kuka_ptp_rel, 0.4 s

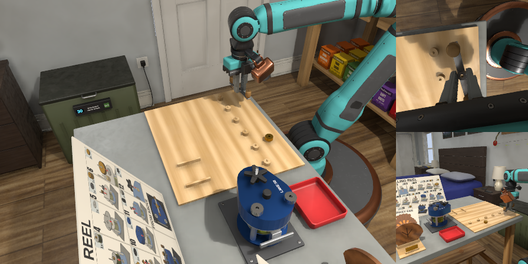R joints 18 -30 128 0 82 -114, 339 -90 918, -1 0 -100, -99 -11 1, 17. Camera 750 708 1510, -22 -71 -66, -94 34 -4

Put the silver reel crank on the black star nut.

PTP_REL {A1 -11.16, A2 1.01, A3 -6.79, A4 -0.02, A5 5.51, A6 12.26}
GRIP(9.8)
